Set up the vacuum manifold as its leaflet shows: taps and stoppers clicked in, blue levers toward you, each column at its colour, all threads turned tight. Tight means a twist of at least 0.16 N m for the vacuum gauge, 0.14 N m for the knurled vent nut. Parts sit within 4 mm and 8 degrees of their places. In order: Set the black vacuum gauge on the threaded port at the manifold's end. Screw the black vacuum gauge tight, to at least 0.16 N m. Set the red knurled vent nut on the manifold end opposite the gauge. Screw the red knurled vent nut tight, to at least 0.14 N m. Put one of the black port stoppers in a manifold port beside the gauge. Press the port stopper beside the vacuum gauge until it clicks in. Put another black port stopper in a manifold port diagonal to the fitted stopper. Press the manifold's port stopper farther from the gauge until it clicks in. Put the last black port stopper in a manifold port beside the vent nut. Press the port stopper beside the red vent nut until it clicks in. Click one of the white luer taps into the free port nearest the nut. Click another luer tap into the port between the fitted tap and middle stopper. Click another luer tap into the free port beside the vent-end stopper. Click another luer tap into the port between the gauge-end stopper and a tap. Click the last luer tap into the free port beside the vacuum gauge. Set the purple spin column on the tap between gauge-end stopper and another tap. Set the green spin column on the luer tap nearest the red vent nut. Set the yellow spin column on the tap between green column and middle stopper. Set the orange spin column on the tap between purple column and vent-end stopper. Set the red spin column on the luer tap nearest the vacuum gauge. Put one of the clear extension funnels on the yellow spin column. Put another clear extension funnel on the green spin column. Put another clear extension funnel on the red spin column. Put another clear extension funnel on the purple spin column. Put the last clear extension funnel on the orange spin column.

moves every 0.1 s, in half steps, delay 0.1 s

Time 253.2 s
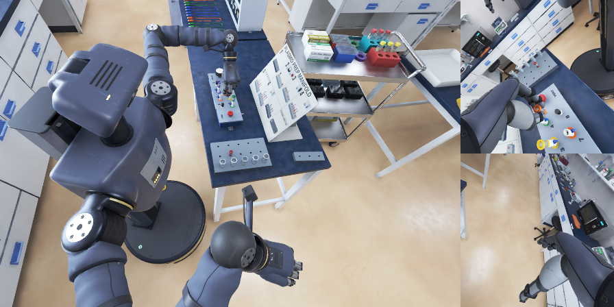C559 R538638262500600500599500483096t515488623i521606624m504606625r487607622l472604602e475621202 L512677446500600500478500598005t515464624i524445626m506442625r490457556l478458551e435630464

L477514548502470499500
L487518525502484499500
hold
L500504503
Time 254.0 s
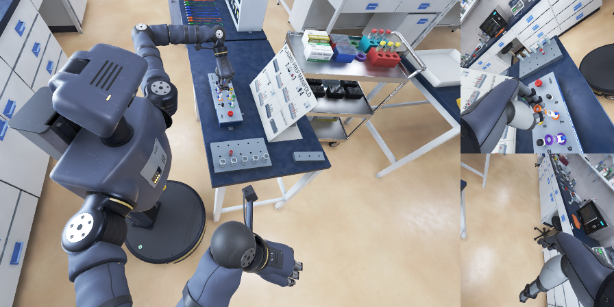C559 R538638262500600500599500483096t515488623i521606624m504606625r487607622l472604602e475621202 L507680455500600500459500591005t515464624i524445626m506442625r490457556l478458551e425629461

L498518497
L500516500
L501520502
L500522503
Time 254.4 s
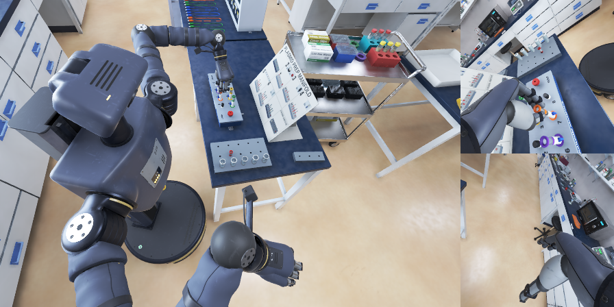C559 R538638262500600500599500483096t515488623i521606624m504606625r487607622l472604602e475621202 L507685455500600500459500591005t515464624i524445626m506442625r490457556l478458551e425630461

L500514503
hold
hold
L500500500t501495499i499503499m500502500
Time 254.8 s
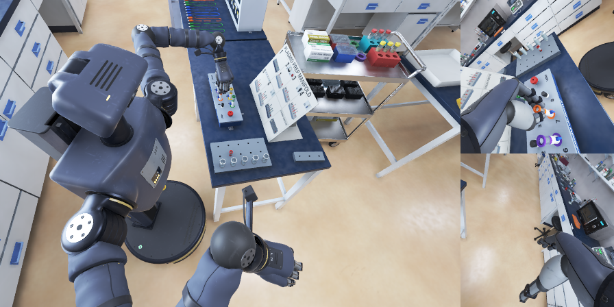C559 R538638261500600500599500483096t515488623i521606624m504606625r487607622l472604602e475621202 L507687455500600500459500591005t515464624i524446626m506443625r490457556l478458551e425630461

Lt501500500i500500501m500501500
Lt500501500i500498500m500499500
L500498500t500502500i500497500m500497500
L500490500t500503500i500496499m500496500
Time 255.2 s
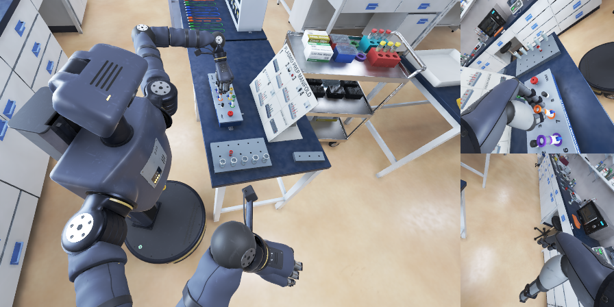C559 R538638261500600500599500483096t515488623i521606624m504606625r487607622l472604602e475621202 L507686455500600500459500591009t515466624i524443626m506441625r490457556l478458551e425630461

L502478496500502500500t500508500i500489499m500491500r500501502l500501501
L504464476500514500500t500508500i500488500m500492500r500504504l501502505
L508458451500528500500i500491500r500501505l500501503
L514468423500544500500t500503500r500501503l501501506
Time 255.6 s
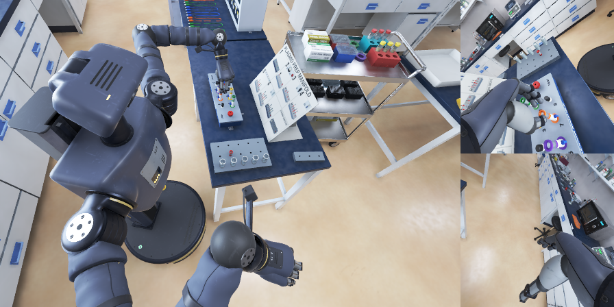C559 R538638262500600500599500483096t515488623i521606624m504606625r487607622l472604602e475621202 L507681452500600500465500594025t515473624i524433625m506433625r490459559l478460554e425630461

L518482405500556500500m500499500r500499504
L521494396498562501500l501501504
L519504394498562501500r500499503
L518510393500562500500r500500502
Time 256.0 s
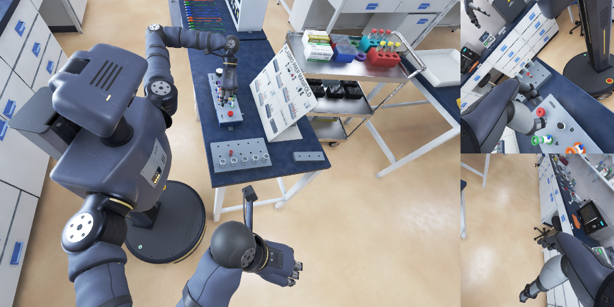C559 R538638262500600500599500483096t515488623i521606624m504606625r487607622l472604602e475621202 L512678432500600500506500600029t515475624i524431625m506431625r490459563l479460559e437630465

L518514393500562500500
L519518394500562500500r500501501
L519522394498560501500r500501501
L521526396498560501500
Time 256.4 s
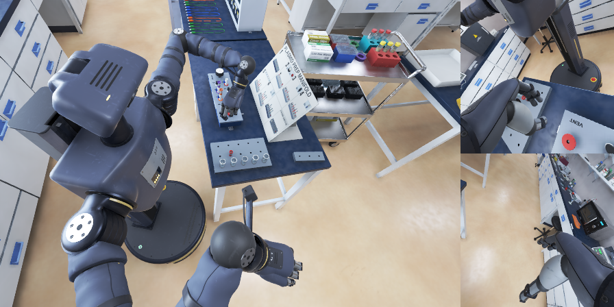C559 R538638262500600500599500483096t515488623i521606624m504606625r487607622l472604602e475621202 L516681409500600501551500586029t515475624i524431625m506431625r490459565l479461559e460634466

L519528397500560500500
L517532398499558498500r500500501
L517536401499556498500e627528435
L515540415500550500500
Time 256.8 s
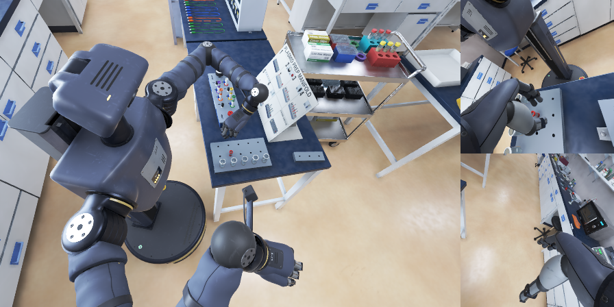C559 R539638262500600500599500483096t515488623i521606624m504606625r487607622l472604602e475621202 L520689384500600500585500552029t515475624i524431625m506431625r490460566l479461559e496642455

L512538433500540500500
L505534458497524500500
L503526480499512498500
L501514494
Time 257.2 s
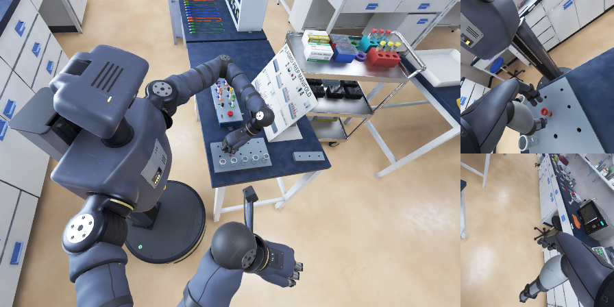C559 R539638261500600500599500483096t515488623i521606624m504606625r487607622l472604602e475621202 L522696374500600500594500533029t515475624i524431625m506431625r490460566l479461559e508646446

hold
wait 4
L498498501
hold
L500498500
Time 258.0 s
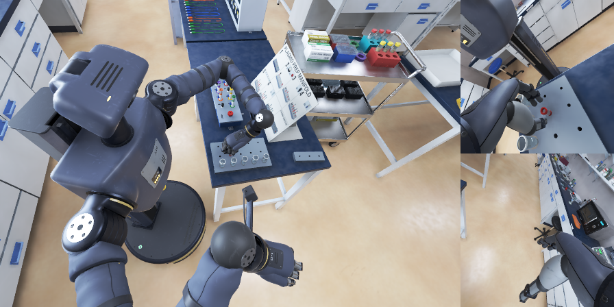C559 R539638261500600500599500483096t515488623i521606624m504606625r487607622l472604602e475621202 L522696374500600500594500533029t515475624i524431625m506431625r490460566l479461559e508646446

hold
hold
L499514498t500496500i500504500m500504500
L499530498t500495500i500505500m500505500
L497532500t500495500i500505500
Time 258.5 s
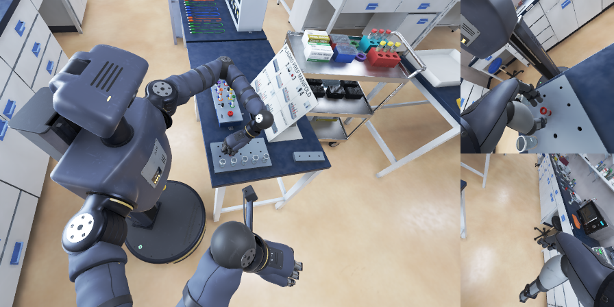C559 R538638261500600500599500483096t515488623i521606624m504606625r487607622l472604602e475621202 L522698374500600500594500533025t515473624i524433625m506433625r490460566l479461559e508646446

L498526501t500496500i500505500m500505500
L500516500t500496500i500505500m500505500
L500508500t500496500i500505500m500505500
Lt500496500i500506500m500505500
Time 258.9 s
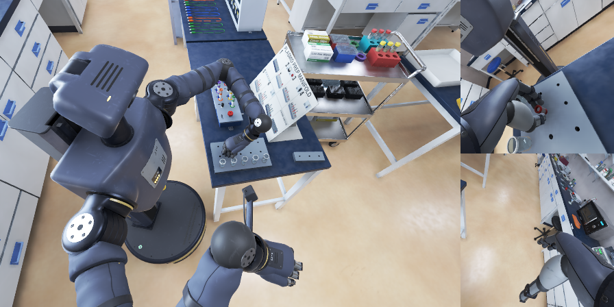C559 R539638262500600500599500483096t515488623i521606624m504606625r487607622l472604602e475621202 L522703374500600500594500533013t515468624i524439626m506440625r490460566l479461559e508649445

Lt500496500i500506500m500505500
Lt500495500i500506500m500505500
L500500500t500499500i499502500m500501500
Lt501494498i499503499m500501499r500500499
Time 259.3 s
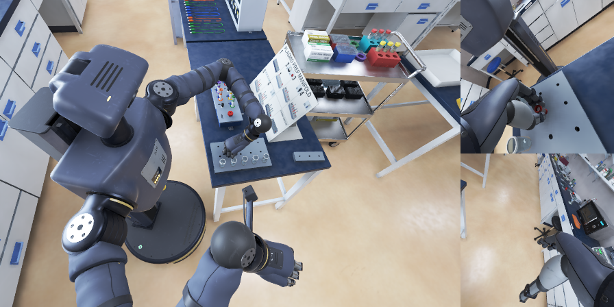C559 R538638262500600500599500483096t515488623i521606624m504606625r487607622l472604602e475621202 L522703374500600500594500533006t515466625i525444626m506444626r490460566l479461559e508649445

Lt501490497i498504498m500503498r500500497l500500498
Lt501487495i499506497m500505497
Lt501489496r500500497l501500497
L500494500t502488496i499508497m499506497r500500497
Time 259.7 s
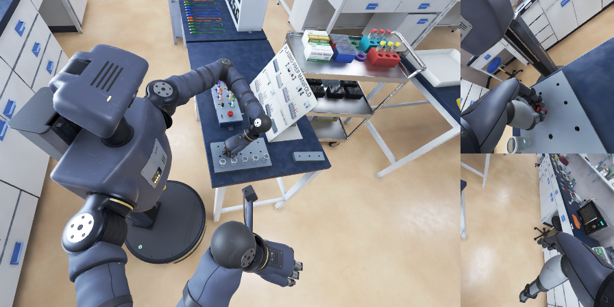C559 R539638262500600500599500483096t515488623i521606624m504606625r487607622l472604602e475621202 L522703374500600500594500533004t515464624i524444625m507444625r490460563l479461557e508649445

L500484500i498507498r500500497l501499498
L499466508500496500500r500500497l500500498
L497448522500490500500
L497440545500478500500r500500497l500500498
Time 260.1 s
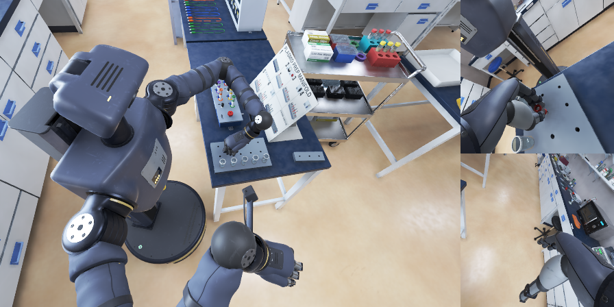C559 R539638261500600500599500483096t515488623i521606624m504606625r487607622l472604602e475621202 L522698375500600500594500535004t515463624i524444626m506444625r490460560l479460555e508647446

L495440572500466500500
L494446590498458501500
L493452596498454501500m500505498r500499498l500499498
L493458599501454502500
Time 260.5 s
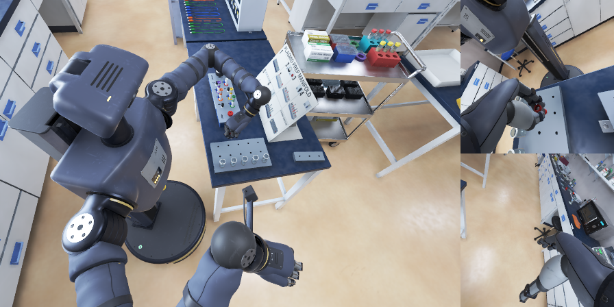C559 R539638262500600500599500483096t515488623i521606624m504606625r487607622l472604602e475621202 L521686391500600499581500558004t515463624i524444626m506444625r490460558l479460553e493641457

L494462600501452502500
L495466602501450502500i498508497r499498499l500499499
L494470603500452500500
L493472606502452499500e411488513
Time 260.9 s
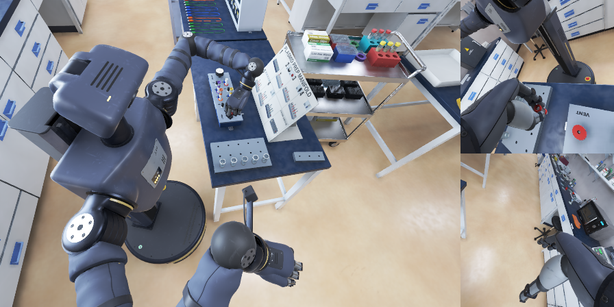C559 R539638262500600500599500483096t515488623i521606624m504606625r487607622l472604602e475621202 L519677416500600499552501586004t515464624i524444626m506444625r490458556l478458551e464634466

L493474606503450500500
L493478606501450502500
L493482606500450500500
L495484605500450500500
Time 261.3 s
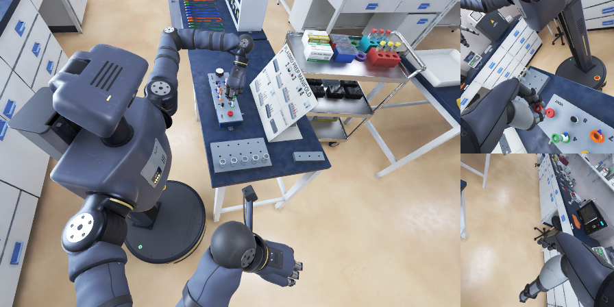C559 R538638262500600500599500483096t515488623i521606624m504606625r487607622l472604602e475621202 L518673436500600499521501598004t515464624i524444626m506444625r490457556l478458551e452633466

L493486606503450500500
L495490608503450500500e464500495
L495494608500450500500
L495502608500450500500
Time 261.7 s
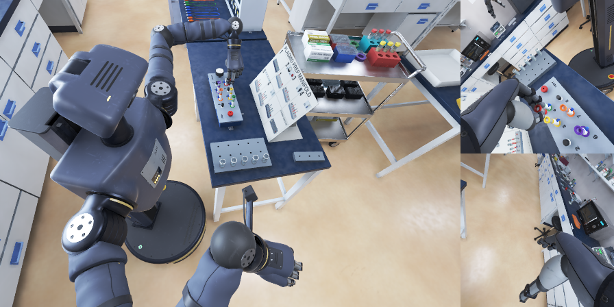C559 R538638261500600500599500483096t515488623i521606624m504606625r487607622l472604602e475621202 L516670459500600500484500599004t515464624i524444626m506444625r490457556l478458551e442632466

L493512606503448500500
L495524595503454500500
L495538575502464499500
L498542550502478499500
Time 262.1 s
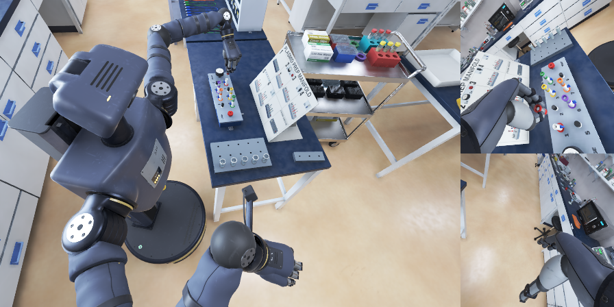C559 R538638262500600500599500483096t515488623i521606624m504606625r487607622l472604602e475621202 L515673480500600499450500587004t515464624i524444626m506444625r490457556l478458551e439631465

L500534523503490500500
L502522506501496502500
hold
hold
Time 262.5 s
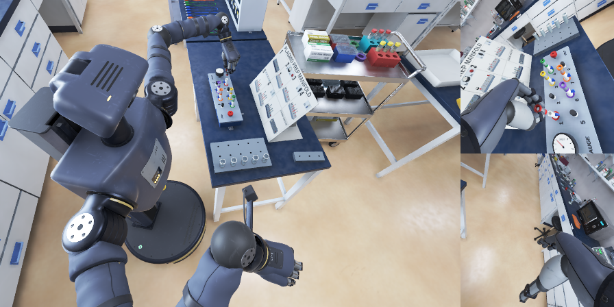C559 R539638262500600500599500483096t515488623i521606624m504606625r487607622l472604602e475621202 L515680485499600500443500582004t515464624i524444626m506444625r490457556l478458551e439632465

hold
hold
L499510498
L498520497
L499520498
